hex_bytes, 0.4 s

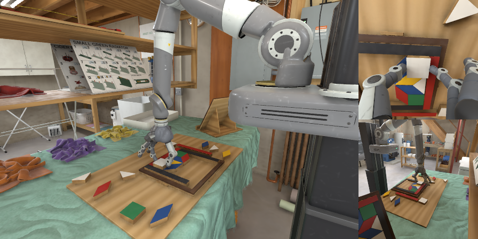R -89 402 764, -3 100 1, -81 -3 58, 56, tips 0 -41 176, 30 113 166, 0 38 178, -30 113 166. Base. Camera 1259, 0 26 97, 100 2 0

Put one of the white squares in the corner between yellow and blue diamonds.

8028017BB8008008009AE8007C180880080080080084980A800800800800800800
